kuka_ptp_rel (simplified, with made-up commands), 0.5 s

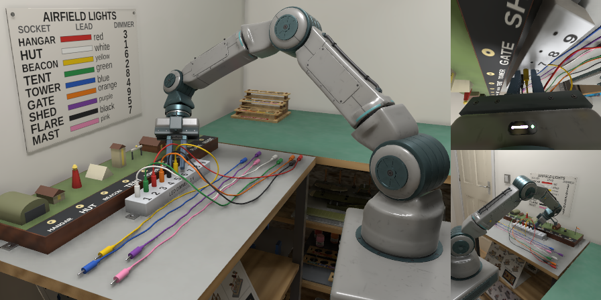R joints 34 47 23 78 15 81 -128, 590 -74 52, -20 59 -78, -95 -33 0, 21. Torso joints 390. Base. Camera 138 847 426, 31 -90 -31, -94 -33 0

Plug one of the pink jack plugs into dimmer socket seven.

PTP_REL {A1 0.34, A2 -3.25, A3 -0.48, A4 -2.64, A5 -0.98, A6 3.42, A7 2.07}
